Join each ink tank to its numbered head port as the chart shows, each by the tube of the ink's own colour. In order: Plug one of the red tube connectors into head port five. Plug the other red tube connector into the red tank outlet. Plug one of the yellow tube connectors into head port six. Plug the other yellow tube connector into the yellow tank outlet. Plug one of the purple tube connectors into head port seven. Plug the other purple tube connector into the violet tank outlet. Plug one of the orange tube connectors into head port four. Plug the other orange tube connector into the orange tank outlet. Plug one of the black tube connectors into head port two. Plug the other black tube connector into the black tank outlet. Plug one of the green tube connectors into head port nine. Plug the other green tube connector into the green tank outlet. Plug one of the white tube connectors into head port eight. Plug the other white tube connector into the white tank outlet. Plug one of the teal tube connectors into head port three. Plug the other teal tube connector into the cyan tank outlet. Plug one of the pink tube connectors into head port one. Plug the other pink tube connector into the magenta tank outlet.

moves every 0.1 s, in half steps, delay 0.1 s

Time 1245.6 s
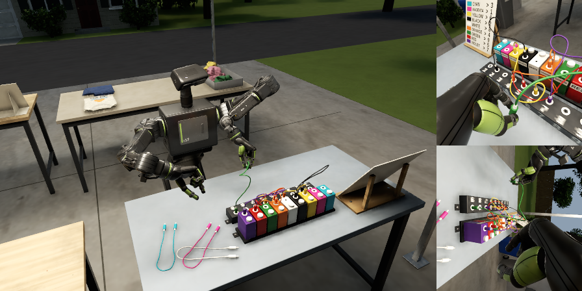C529 R476665459560571463553500585013t515527624i515566625m507543574r490540566l479539560e402656513 L528690537494591458401500513000t514463624i515440626m507455564r490458557l478458552e559614603

hold
Lt502491497
L499496492496502501500
L499488470490506502500
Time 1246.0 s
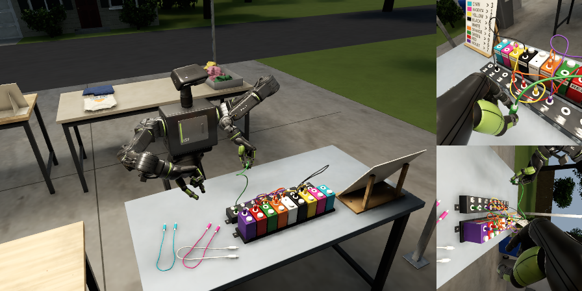C529 R476664459560571463553500585013t515527624i515566625m507543574r490540566l479539560e402656513 L528690537494591458401500513000t514463624i515440626m507455564r490458557l478458552e559614603

L499480447484512502500
L499474423476516505500e524538489
L499474419472518506500t502490497i502511497
L503476428476516505500t502488496i502513496l500500499
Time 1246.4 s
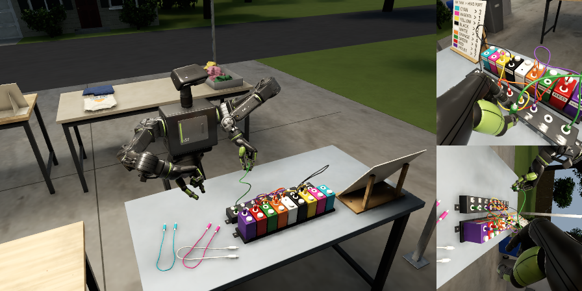C529 R476664459560571463553500585013t515527624i515566625m507543574r490540566l479539560e402656513 L527686525489585449402500521000t515463624i515440626m507455564r490458557l478458552e562618601

L500480449482512503500t502487496i502515495m500500499r500499499
L500488477490506502500t502485495i503516494
Lt502486495i503515495
Lt501491497i501510497
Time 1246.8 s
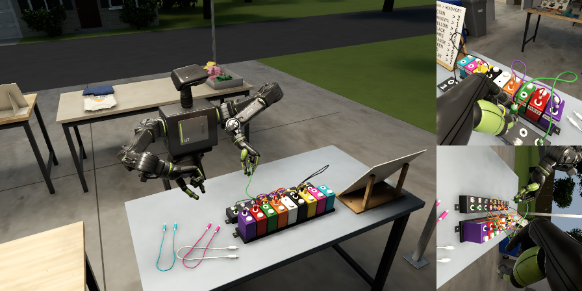C529 R476664459560571463553500585013t515527624i515566625m507543574r490540566l479539560e402656513 L527683513481578440405500530000t515463624i516441626m507455563r490457556l478458551e564623600

L499498503i500509498
Li501509497m500500501
Lt502491498r500500501l501500501
hold
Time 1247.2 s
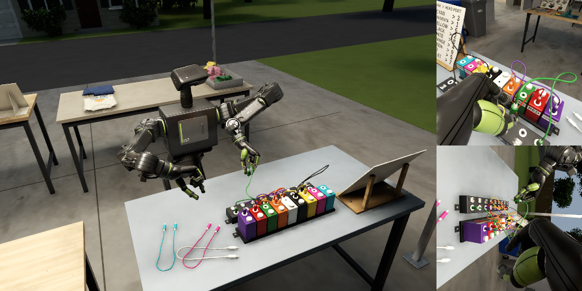C529 R476664459560571463553500585013t515527624i515566625m507543574r490540566l479539560e402656513 L527682513481578440405500530000t515463624i515440627m507455563r490457556l478458551e564623600

hold
L506502487496492501500e499514481
L512508470494484502500e497528465
L519516454493476503500e491538452
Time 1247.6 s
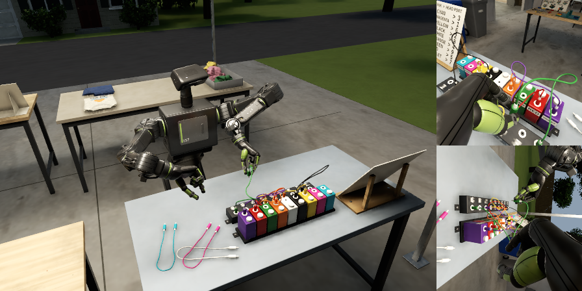C529 R476664460560571463553500585013t515527624i515566625m507543574r490540566l479539560e402656513 L527683512482577439404500528000t516463625i516440626m507455564r490457557l479458552e564624599

L523518447490472502500e483546444
L523518442489470500500e481550443
L522520445490472502500e479558444
L520530452492478501500t501490497i502510497e489568455
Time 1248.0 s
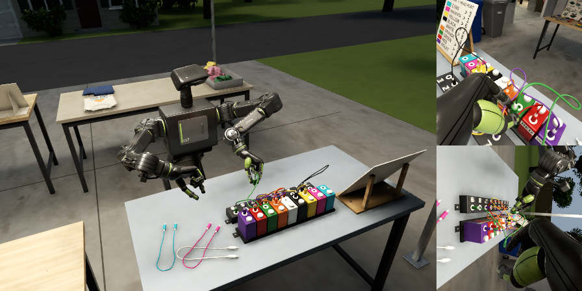C529 R476665459560571463553500585013t515527624i515566625m507543574r490540566l479539560e402656513 L532686500494573432400500508000t516463625i516440626m507455564r490457557l479458552e561633587

L524542461494486500500t500491497i501509497e498576467
L532546473t501489497i502511497r500500499e509576484
L539540483t501488496i501513496m500500499l500500499e517566500
L533534490t501490497i501511497e511548500
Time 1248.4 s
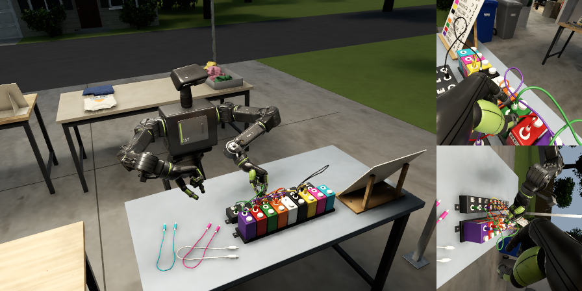C529 R476665459560571463553500585013t515527624i515566625m507543574r490540566l479539560e402656513 L538695490502570429400500497000t515463625i516440626m507455564r490457557l479458552e560648580

L519526495t500492498
L508512499m500500501
Ll500500501
L499498503t501490497i502511497r500500501
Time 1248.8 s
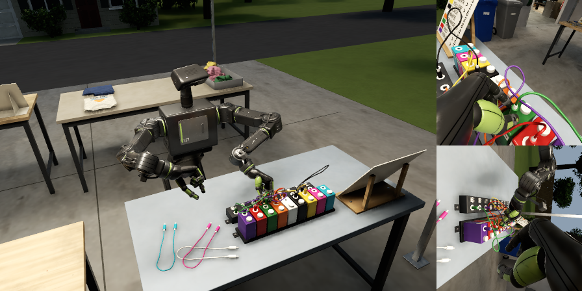C529 R476664459560571463553500585013t515527624i515566625m507543574r490540566l479539560e402656513 L543701488502570428400500497001t514464625i516441626m507455563r490457556l478459551e562655581

hold
hold
L498500501
L496504500
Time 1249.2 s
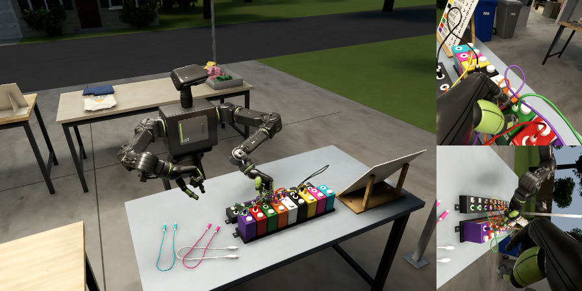C529 R476665459560571463553500585013t515527624i515566625m507543574r490540566l479539560e402656513 L542701488502570428400500497001t514464625i516441626m507455564r490457557l478458552e562655581

L496504501
L499504503e499518496
L499506503e499522496
L501510504e499524496
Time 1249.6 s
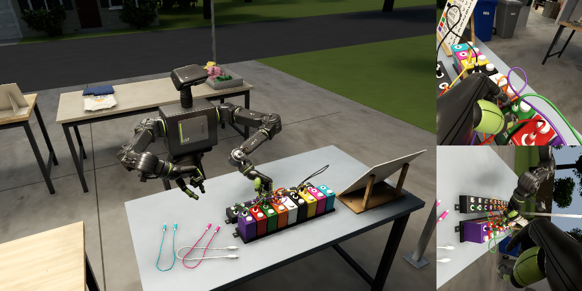C529 R476664459560571463553500585013t515527624i515566625m507543574r490540566l479539560e402656513 L542702488502570428400500497001t514464625i516441627m507455564r490457557l478458552e562657580

L501504502500500500500
Li501512496l501500500
L501502502t502488496i502513496r500500499l501500499
Lt501486495i502515495m500500499
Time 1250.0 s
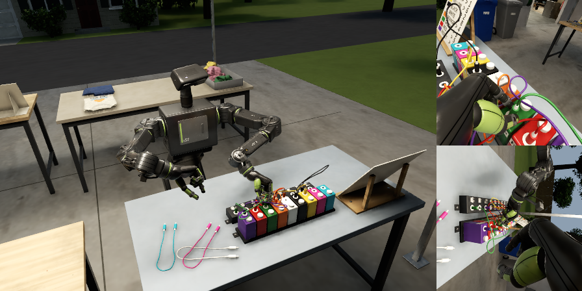C529 R476664459560571463553500585013t515527624i515566625m507543574r490540566l479539560e402656513 L542703488502570428400500497001t515464625i516441626m507455564r490457557l478458552e562660580

Lt502484494i503516494
Lt502483494i503518493
Lt502481494i503519493r500500499
hold
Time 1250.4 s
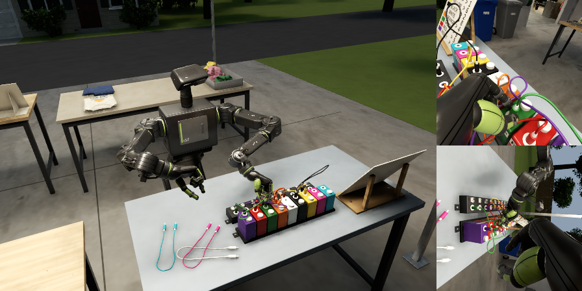C529 R476665459560571463553500585013t515527624i515566625m507543574r490540566l479539560e402656513 L542704488502570428400500497000t515464625i516442626m507455563r490457557l478459551e562660580

hold
hold
L501504502
L503506503
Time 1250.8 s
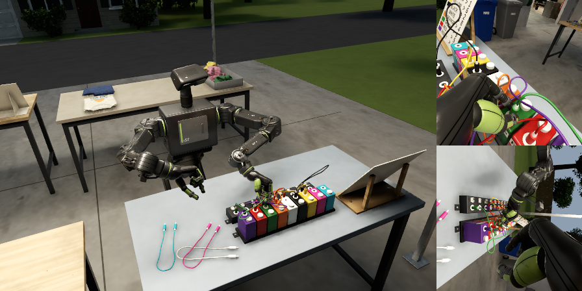C529 R476664459560571463553500585013t515527624i515566625m507543574r490540566l479539560e402656513 L542703488502570428400500497000t515463625i516441626m507455563r490457556l478459551e562660580

L503508503
L501508502t501483494i503518494
L501510502
L501510502
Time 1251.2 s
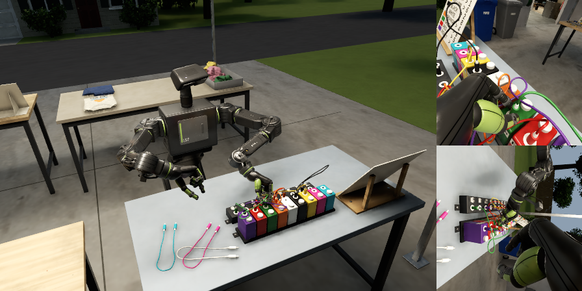C529 R476664459560571463553500585013t515527624i515566625m507543574r490540566l479539560e402656513 L542704488502569428400500497000t516463625i516442626m507455563r490457556l478459551e563660581

hold
hold
L501502502t501485495i503516494r500500501
L501498502t500494497i501507497m499499503r500501502l500501501
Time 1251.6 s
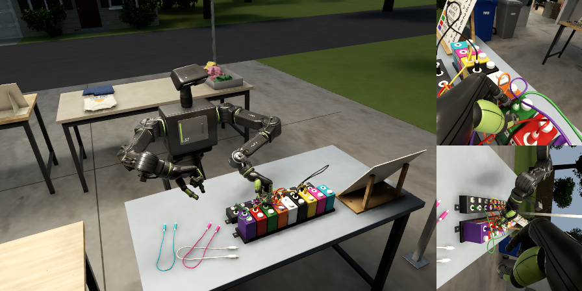C529 R476664459560571463553500585013t515527624i515566625m507543574r490540566l479539560e402656513 L542704488502569428400500497000t516463625i516442627m507455563r490457556l478459551e562660580

L503490501t500504499i500498499m500503506r500502505l501502506
L503482501t499507499i499494499m500501506r500502508l501502507
Lt500507499i499494499r500501507l500501506
Lt500505500m500500502
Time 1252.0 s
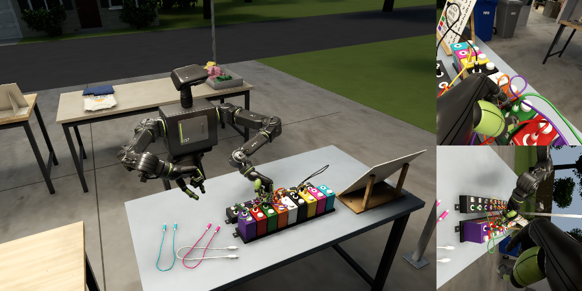C529 R476665459560571463553500585013t515527624i515566625m507543574r490540566l479539560e402656513 L542703488502570429400500497004t515467624i516440625m507457569r490459561l479461556e563660581

Lt500501500i500498500m500500502r500500502l500500502
Lm500500502
L501498502t500495500i500503500m499500504
L500496500
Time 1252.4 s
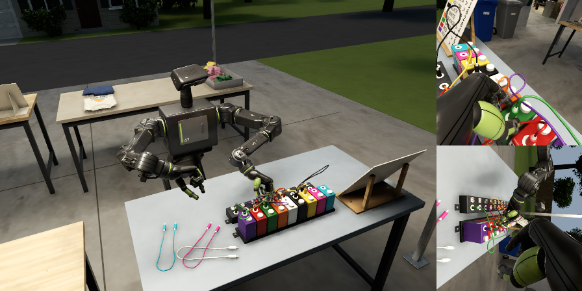C529 R476664459560571463553500585013t515527624i515566625m507543574r490540566l479539560e402656513 L542702488502570428400500497010t515471624i515435625m507457572r490460566l479461560e563659581

Lt500496500i500504500
L500496500t500496500i500504500
hold
Lt500501500i500504500
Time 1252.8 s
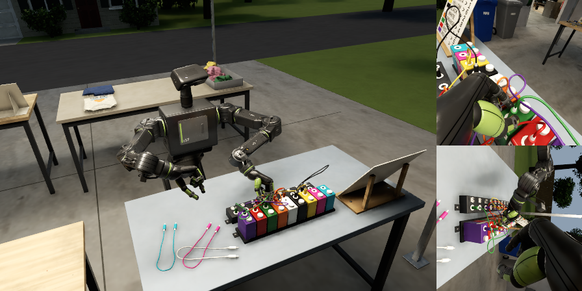C529 R476664459560571463553500585013t515527624i515566625m507543574r490540566l479539560e402656513 L542702487502570428400500497003t515466624i516440625m506457575r490460566l479461560e562659581

Lt501492498i501508498m500500499l500500499
L501504504t503475490i504523490m500500497r500500497l500500498
L500510504t506461480i508535479l501500497
L497514503t506459477i507538475m500500497r500500497
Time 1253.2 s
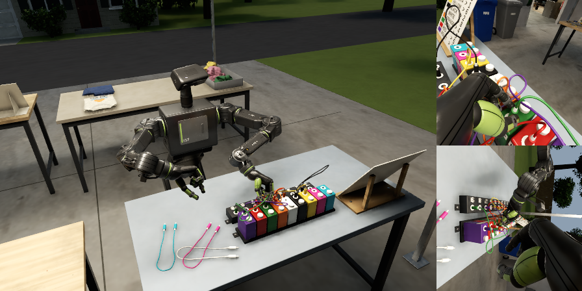C529 R476664459560571463553500585013t515527624i515566625m507543574r490540566l479539560e402656513 L542703488502570428400500497000t516464624i519443625m506457573r490460564l478461558e563659581

L499518503i505538475m500500497r500500497l501499497
L499524503m501500497r500500497
L499526503t506460477m501500497r500500497l500500498
Re504502500 L499526503504500500500m500500497r500500497l500500498e497524497
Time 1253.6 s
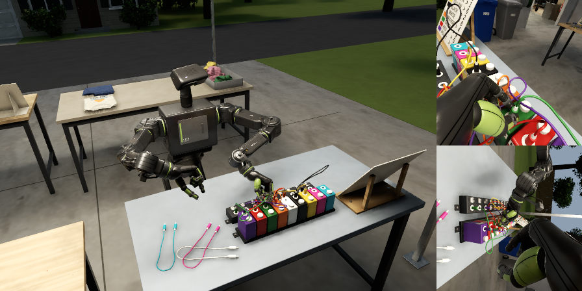C529 R476664460560571463553500585013t515527624i515566625m507543574r490540566l479539560e402656513 L542703488502568427400500497000t516463623i517443625m507457569r490460560l479460555e562661580

Le497530497
L498524501i508539475m500500497r500499498l500499498
hold
L500524500
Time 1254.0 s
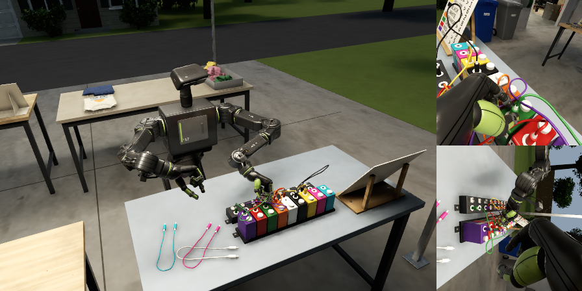C529 R476664460560571463553500585013t515527624i515566625m507543574r490540566l479539560e403656513 L542704488503569427400500497000t517463623i517442625m506456566r490459558l479460553e562663580

L501524502m500499498r499499498l500499499
hold
L499524503
Lm500499499r500498499l500499499
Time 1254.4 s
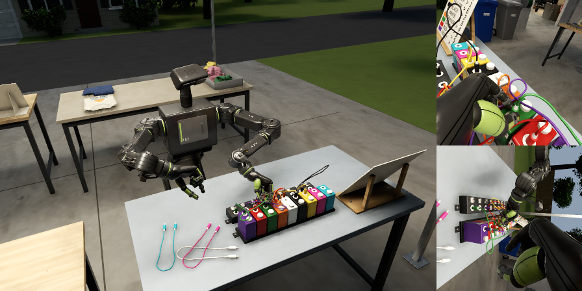C529 R476664460560571463553500585013t515527624i515566625m507543574r490540566l479539560e403656513 L542704488503569427400501497000t518463623i516443625m507455563r490458556l478459552e563664581

L498522501
L497508499
L498496501
L498496501
